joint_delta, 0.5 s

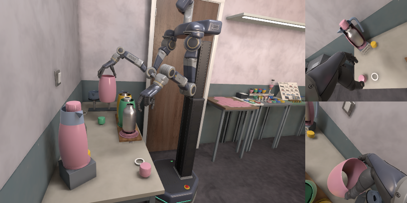R joints -18 39 28 85 -1 -85 -28, 596 -170 414, 0 0 -100, 95 30 0, 96, tips 15 -17 121, 21 110 122, 4 111 123, -13 106 122, -28 102 103. L joints -24 -1 58 113 10 -77 -14, 398 374 335, 0 0 -100, -94 -33 0, 64, tips 15 -7 124, 24 -86 125, 7 -86 125, -10 -40 66, -21 -39 60. Torso joints 829. Base. Camera 613 1206 635, -28 -92 -29, -96 27 8

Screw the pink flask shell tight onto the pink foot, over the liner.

R501585477538553327399500t497515503i499488504m500491502r501494501l500500500 L566635525462375475492501t500500500i500500500m500501500r500500500l500500500 B500500500
